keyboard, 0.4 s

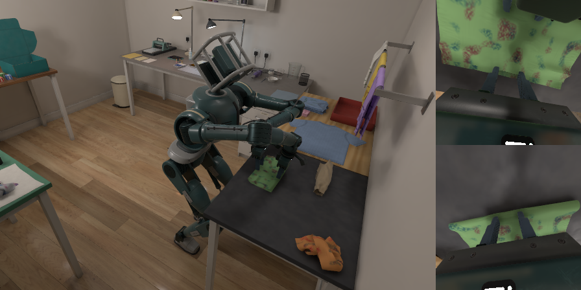R 365 812 962, -7 100 4, -51 0 -86, 40. L 268 813 1019, 11 99 -6, -52 0 -86, 40. Base. Camera 1592, 4 57 82, 100 -6 0

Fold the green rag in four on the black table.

R> f4 L> f3
